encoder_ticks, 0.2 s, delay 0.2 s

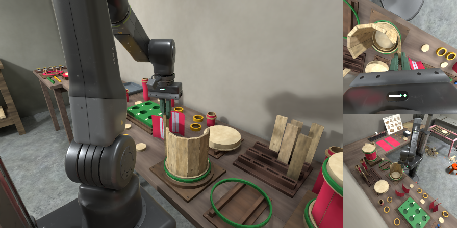R joints -36 12 112 0 55 6, 354 129 1079, 1 0 -100, -49 87 0, 7. Torso joints 536. Base. Camera -60 -371 1401, 59 67 -44, 74 -67 -2
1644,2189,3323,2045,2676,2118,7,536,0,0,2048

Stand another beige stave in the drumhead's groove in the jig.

1656,2188,3332,2045,2667,2112,0,536,0,0,2048
